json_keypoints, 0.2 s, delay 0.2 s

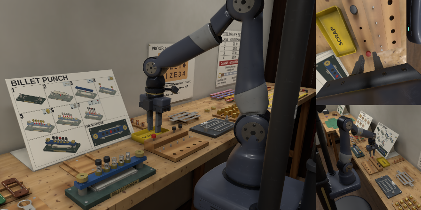R 381 113 85, 0 0 -100, -100 -1 0, 27. Base. Camera -239 779 413, 65 -72 -26, -74 -68 3
{"arm": {"points": [380.6, 113.2, 204.7, 404.1, 113.2, 84.7, 357.0, 112.6, 84.7]}, "base": [0.0, 0.0, 0.000]}

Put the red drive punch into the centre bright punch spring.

{"arm": {"points": [381.2, 112.5, 183.3, 404.7, 113.4, 63.3, 357.6, 112.9, 63.3]}, "base": [0.0, -0.1, 0.000]}
